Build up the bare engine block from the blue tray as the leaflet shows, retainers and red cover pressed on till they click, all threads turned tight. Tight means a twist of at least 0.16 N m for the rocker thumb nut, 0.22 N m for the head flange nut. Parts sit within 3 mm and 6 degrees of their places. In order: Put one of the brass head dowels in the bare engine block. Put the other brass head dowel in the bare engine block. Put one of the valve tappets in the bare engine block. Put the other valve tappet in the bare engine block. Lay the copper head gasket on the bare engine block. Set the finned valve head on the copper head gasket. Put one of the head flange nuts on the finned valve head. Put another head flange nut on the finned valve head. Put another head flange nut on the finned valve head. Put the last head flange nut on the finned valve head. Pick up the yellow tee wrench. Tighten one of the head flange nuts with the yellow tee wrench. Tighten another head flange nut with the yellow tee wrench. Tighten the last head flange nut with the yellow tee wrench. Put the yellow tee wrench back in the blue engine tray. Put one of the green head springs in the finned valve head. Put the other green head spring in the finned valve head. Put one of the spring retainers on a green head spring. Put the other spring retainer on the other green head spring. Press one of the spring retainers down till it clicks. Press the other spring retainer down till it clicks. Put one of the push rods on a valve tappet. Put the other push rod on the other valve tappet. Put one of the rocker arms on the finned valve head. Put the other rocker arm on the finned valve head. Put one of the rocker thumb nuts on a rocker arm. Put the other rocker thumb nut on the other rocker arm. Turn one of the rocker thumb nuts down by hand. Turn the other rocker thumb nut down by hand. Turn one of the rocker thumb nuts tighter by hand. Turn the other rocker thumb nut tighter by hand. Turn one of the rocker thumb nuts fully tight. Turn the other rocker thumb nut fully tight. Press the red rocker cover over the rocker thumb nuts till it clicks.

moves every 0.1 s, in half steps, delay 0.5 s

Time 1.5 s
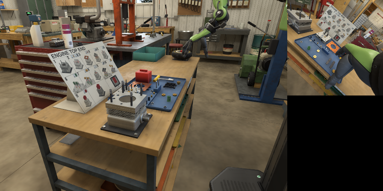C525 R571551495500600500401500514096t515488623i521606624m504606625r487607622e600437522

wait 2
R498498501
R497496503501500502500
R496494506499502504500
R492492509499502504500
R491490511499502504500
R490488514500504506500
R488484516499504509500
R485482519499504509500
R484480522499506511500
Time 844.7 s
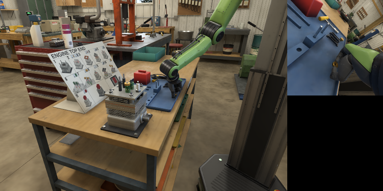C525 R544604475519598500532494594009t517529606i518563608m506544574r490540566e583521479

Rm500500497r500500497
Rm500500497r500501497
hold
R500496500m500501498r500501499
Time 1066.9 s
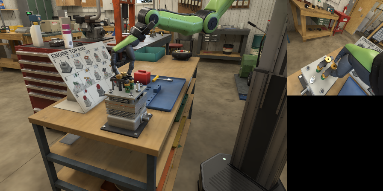C525 R481550415502599487401500484018t515524625i515570626m506544574r490540566e568507463

R501500497512480505500
R501500497508488504500
hold
hold
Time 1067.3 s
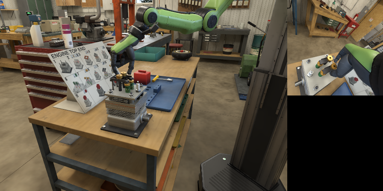C525 R481550415499600502407500463018t515524625i515570626m506544574r490540566e567506461

hold
Rt500505500i500494500
hold
Rt499505500i500494500
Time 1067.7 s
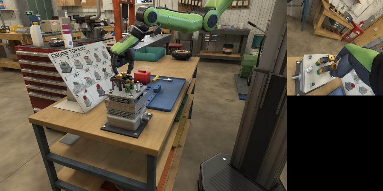C525 R481550415496600508411500454018t515524625i515570626m506544574r490540566e567505461

Rt499501500i500496500
Rt501512496i502488496m500500499r500500499
Rt503528490i505474489m500500497r500500497
Rt505539481i507465480
Rt506542478i508463478m500500497r500500497
Rt506542478m500500497r500500497
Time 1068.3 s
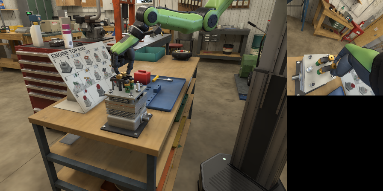C525 R481550415496600508411500454011t515528625i515564626m506544574r490540566e567505461

Rm500500497
Rt506539480i507465480m500500497r500501497
Rt506536483i507468483m500500497
Rt505533485i505471485m500500497r500501497
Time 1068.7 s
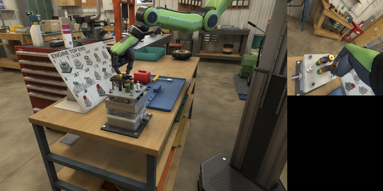C525 R481550415496600508411500454008t515530624i516561624m507544572r490541563e567505461

Rt505530487i505473487m500500497
R500498500497504499500t505528489i505475489m500500497r500501498
R500498500493512498500t504527489i503476489
R499498503490518495500t504526490i504477490m500501498r500501499
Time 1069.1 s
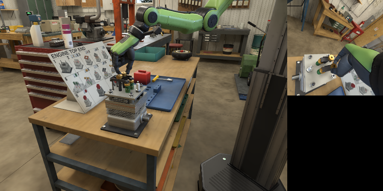C525 R481550415496600508411500454007t514530624i516561624m507544568r490541560e567505461

R499498503488520495500
R497500499488520495500t506530487i497473486
R501500496488518495500t509541478i496464477
R499498498491512499500t511544475i498462474
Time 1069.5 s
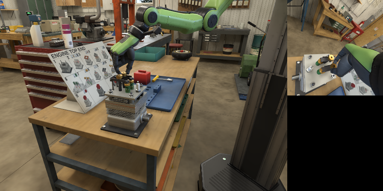C525 R481550415497600507411500455008t515530624i516561625m507544564r490542557e567505461

R497498503496506499500t513542476i504462476
Rt513539479i505466480
Rt512535483i505470484
Rt506531486i504473487
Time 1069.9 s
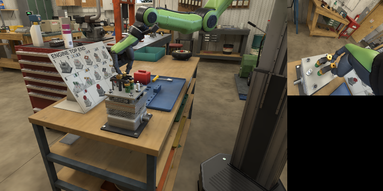C525 R481550416501600499405500468005t512531623i526558624m507545562r490543556e567506462

R499498504498504501500t501526489i504478490
R501498504496508499500t498524491i504479491
R499498504493512498500t498523491i504479491
R499498504491516497500t498524491i504477490
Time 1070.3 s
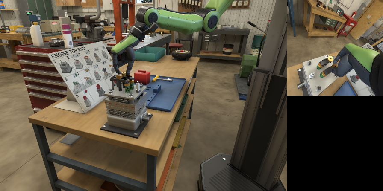C525 R481550415502600495404500473006t516531623i517560624m507545562r490543556e567506462

R499498504489516497500t497519494i500482493
R499498504489516499500t498526490i503476489
R500498506489516499500t498528488i505475488
R500498506489514499500t499530486i505473486
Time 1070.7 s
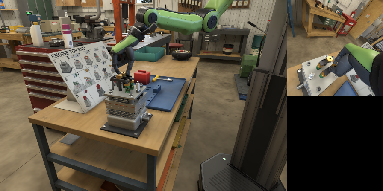C525 R481550415502600492403500477006t522532623i518560625m507545562r490543556e567506462

R500498506494510500500t500532486i506471486
Rt500532486
hold
Rt499531487i505472487
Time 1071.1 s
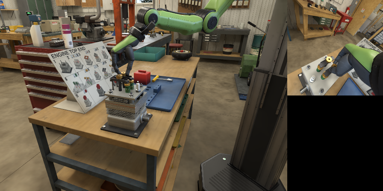C525 R481550415502599484401500488006t520532624i516560624m507545562r490543556e568507464

Rt499529488i505473488
R500498506498504501500t498527489i504475489
R500500506494510500500t498525490i504476490
R500500506489514499500t497523491i502478491
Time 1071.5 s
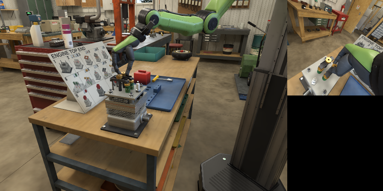C525 R481550415502598479400500494006t520532624i516560624m507545562r490543556e569508464

R501500508487516500500t497522492i503480492
R501500510485516500500t498520493i504481493
R501500510485516500500t498519493i503482493
R501500510485514500500t499519494i503483494
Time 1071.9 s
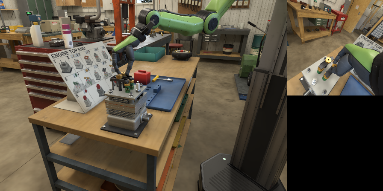C525 R481550415501598478400500496006t519532624i517560625m507545562r490543556e569508464

R501500508488512502500
R502500508492510501500t500521493i503481493
hold
R500500506
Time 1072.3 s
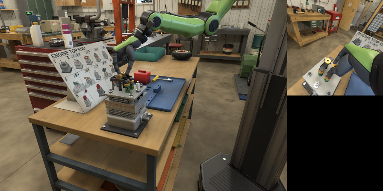C525 R481550415498595468400500507007t517531624i517560625m507545562r490543556e570510466

R500500506500500500500t500519493i502483493
Rt500518494
R501500508t500509497i501491497
Rt501500500i501500500
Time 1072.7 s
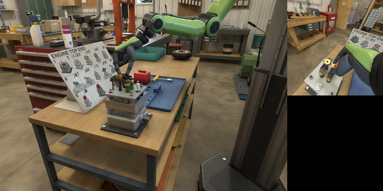C525 R481550415495592461401501515007t516531624i516561625m507545562r490543556e572512468

Rt500499500i500502500
Rt500498500i500503500
Rt499498500i500503500
Rt499496500i500506500m500500502r500499502
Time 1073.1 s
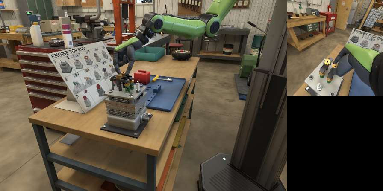C525 R481550415494592461401500515007t515530624i516560625m507545562r490543556e572512468

Rm500499506r500498506
Rt499498500i499503500m500500507r500497507
Ri499501500m499500506r500499506
Rm499499505r500500504
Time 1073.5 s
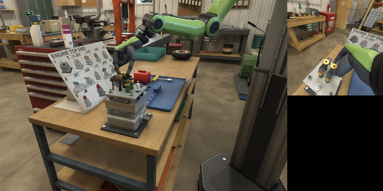C525 R481550416494592461401500515012t516527625i516564625m507545562r490543556e572512468

Rm500500502
Rm500500502
Rm500500502r500500501
R501500502
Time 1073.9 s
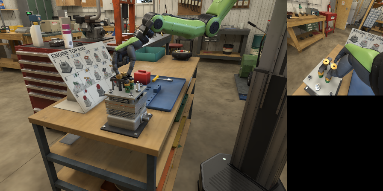C525 R481550416494592461401500515018t515524625i515569625m507545569r490540562e572512468

R500500500506494500500m500500502
R499500498515486500500
R499500496520480498500
R499500496522478497500t499501500
R499500496523474499500
R499498496521472502500
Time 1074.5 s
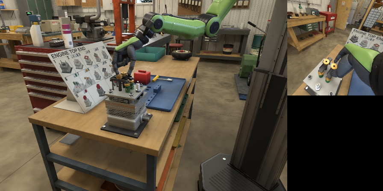C525 R481550416494592461401500515018t515524625i515569625m506544573r490541566e572512468

R499498496521472502500t499500499
R501498496520472502500
R501498496520472504500
R501498496518472505500
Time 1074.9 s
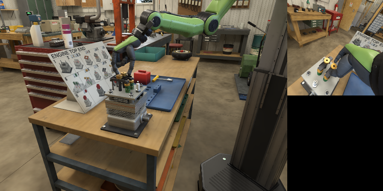C525 R481550416500596473400500502017t516524625i515569625m506544574r490541566e570509466

R501498496519472507500t500500501
R501500496517472507500
R501500496514476506500
R501500497512480505500
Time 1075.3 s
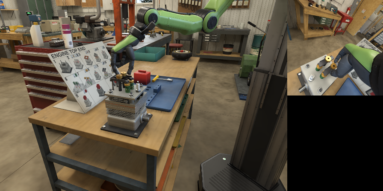C525 R481550416502599489402500482017t515525624i515569625m506544574r490541566e567507463

R501500497508486504500
hold
hold
hold
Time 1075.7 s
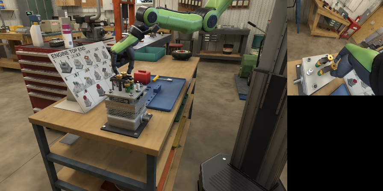C525 R481550415498600504409500460017t515524625i515569625m506544574r490541566e567505461

Rt500506500i500495500
hold
Rt500506500i500495500
R500500500500500500500t500500499i500495500
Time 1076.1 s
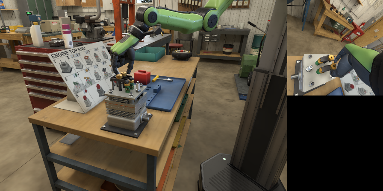C525 R481550415495599509412500452017t515525625i515569625m506544574r490541566e567505461

Rt501506498i501496499
Rt502518494i502486495m500500497r500500498
Rt503525492i504480492r500500497
Rt503528490i504478491m500500497
Rt504533486i505472487m500500497r500500497
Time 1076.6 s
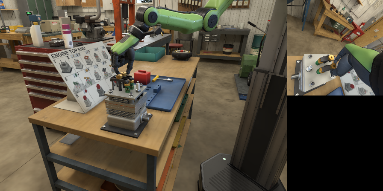C525 R481550415495599509412500452011t514528625i515565625m506544574r490541566e567506461

Rt505536483i505468483m500500497r500500497
Rt506539481i506465481m500500497
Rt507540479i507464479m500500497r500501497
R499498498497504499500t507539480i507466481m500500497
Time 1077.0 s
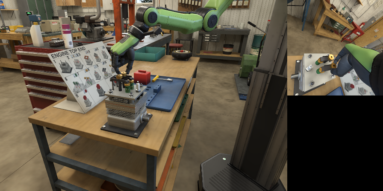C525 R481550416495599509412500453008t515530624i517562625m506544572r490541564e567506461

R499498498492512496500t506536483i506468484m500500497r500501497
R499498498488518495500t506533486i505471486m500500497
R498498501486522494500t506531487i505473487m500500497r500501498
R498498501484526495500t507529488i504475489m500501498
